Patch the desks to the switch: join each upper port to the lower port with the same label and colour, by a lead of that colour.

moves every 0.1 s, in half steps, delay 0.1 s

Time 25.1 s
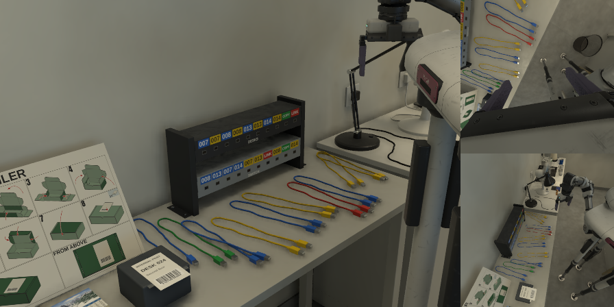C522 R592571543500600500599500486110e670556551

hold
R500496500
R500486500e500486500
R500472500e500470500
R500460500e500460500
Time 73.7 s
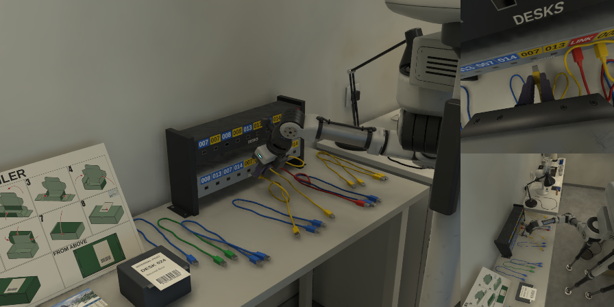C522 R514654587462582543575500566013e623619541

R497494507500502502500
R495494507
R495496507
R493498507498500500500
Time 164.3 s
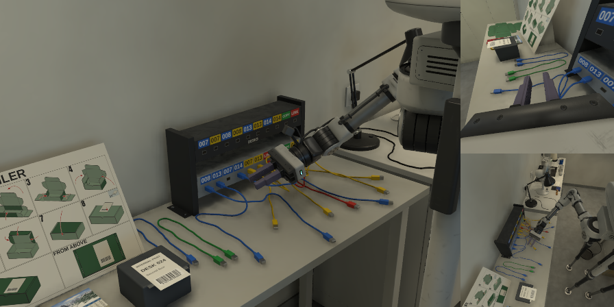C522 R508640539417535457448478583024e621558552

R476504457526442499500e418482520
R476504457526442498500e426492517
R479504459526444496500e427492513
R481506461525446494500e424492509
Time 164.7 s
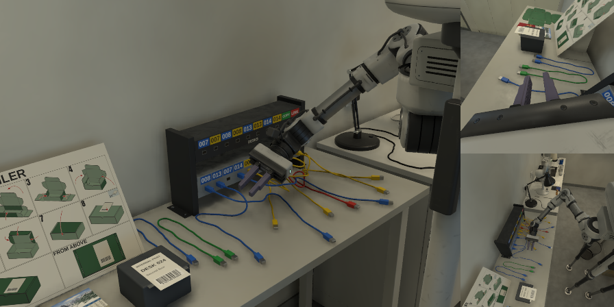C522 R503641530441546433419466548024e605556555

R483506462525446492500e420490506
R481506463525444492500e421494503
R484510464527446491500e421500502
R484512464527448489500e418498496
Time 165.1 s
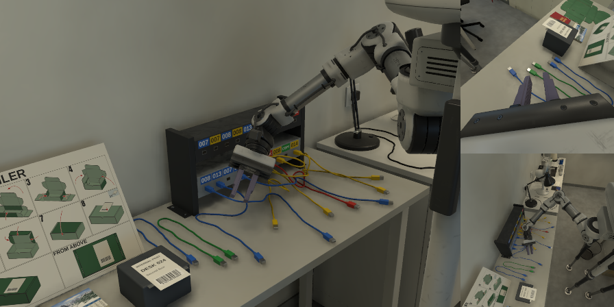C522 R499643522474563426406466504024e588555556

R484514466526448487500e411498491
R486516466526448485500e408498485
R486518468526450483500e407504482
R486522468526450483500e404510476
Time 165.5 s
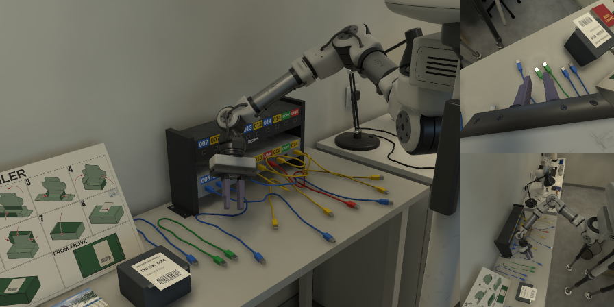C522 R496647514513578439411482458024e568555553

R486530468523454482500
R489540469521460480500
R491546473516472485500
R493548481507486493500
